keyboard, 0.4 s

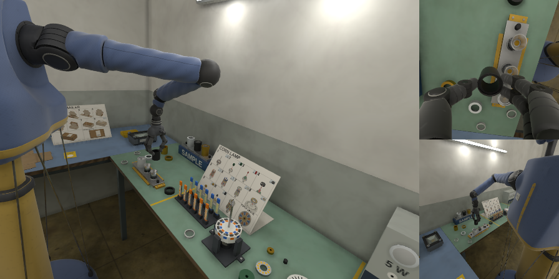R -287 580 1237, 0 100 1, -70 1 -71, 43, tips 0 -33 176, 15 33 178, -15 33 178. Base. Camera 730, 4 36 93, 100 -10 0

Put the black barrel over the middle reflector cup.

> a44 r2 s23 q16 x15
